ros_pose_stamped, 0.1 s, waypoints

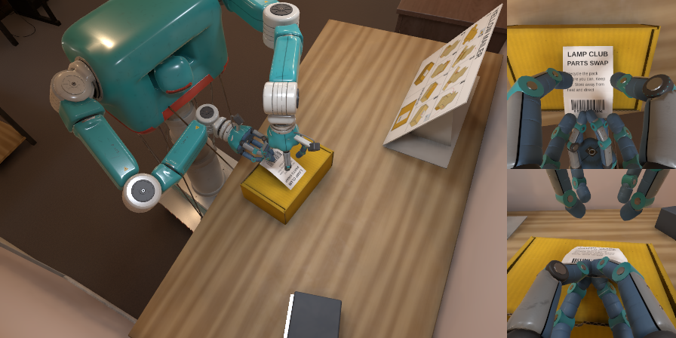R 474 -18 124, 97 14 -18, -3 -72 -69, 0, tips 0 -6 122, 6 0 123, 0 6 122, -6 0 122. L 538 -23 177, 0 0 -100, 73 -68 0, 54, tips 0 34 123, 34 0 123, 0 -33 123, -33 0 123. Base. Camera 890 -416 939, -43 34 -83, 75 66 -12
right_pose: {position: {x: 0.4743, y: -0.0184, z: 0.1242}, orientation: {x: -0.730, y: 0.242, z: -0.573, w: 0.283}}
right_gripper: {position: 0.0000}
right_thumb: {thumb_x: 0.0000, thumb_y: -0.0059, thumb_z: 0.1223}
right_index: {index_x: 0.0058, index_y: 0.0000, index_z: 0.1229}
right_middle: {middle_x: 0.0000, middle_y: 0.0062, middle_z: 0.1221}
right_ring: {ring_x: -0.0059, ring_y: 0.0000, ring_z: 0.1224}
left_pose: {position: {x: 0.5379, y: -0.0227, z: 0.1774}, orientation: {x: 0.917, y: 0.399, z: 0.002, w: 0.002}}
left_gripper: {position: 0.0535}
left_thumb: {thumb_x: 0.0000, thumb_y: 0.0339, thumb_z: 0.1227}
left_index: {index_x: 0.0335, index_y: 0.0000, index_z: 0.1230}
left_middle: {middle_x: 0.0000, middle_y: -0.0331, middle_z: 0.1230}
left_ring: {ring_x: -0.0331, ring_y: 0.0000, ring_z: 0.1231}
base: {forward: 0.0000, left: 0.0000, turn_left: 0.000}

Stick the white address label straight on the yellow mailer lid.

right_pose: {position: {x: 0.4757, y: -0.0185, z: 0.1103}, orientation: {x: -0.761, y: 0.259, z: -0.530, w: 0.269}}
right_thumb: {thumb_x: 0.0000, thumb_y: 0.0096, thumb_z: 0.1119}
right_index: {index_x: -0.0171, index_y: 0.0000, index_z: 0.1058}
right_middle: {middle_x: 0.0000, middle_y: -0.0140, middle_z: 0.1077}
right_ring: {ring_x: 0.0151, ring_y: -0.0010, ring_z: 0.1083}
left_pose: {position: {x: 0.5472, y: -0.0196, z: 0.1291}, orientation: {x: 0.917, y: 0.399, z: 0.006, w: 0.001}}
left_gripper: {position: 0.0540}
left_thumb: {thumb_x: 0.0000, thumb_y: 0.0340, thumb_z: 0.1228}
left_index: {index_x: 0.0338, index_y: 0.0000, index_z: 0.1227}
left_middle: {middle_x: 0.0000, middle_y: -0.0338, middle_z: 0.1230}
left_ring: {ring_x: -0.0341, ring_y: 0.0000, ring_z: 0.1229}
base: {forward: -0.0005, left: 0.0000, turn_left: 0.000}
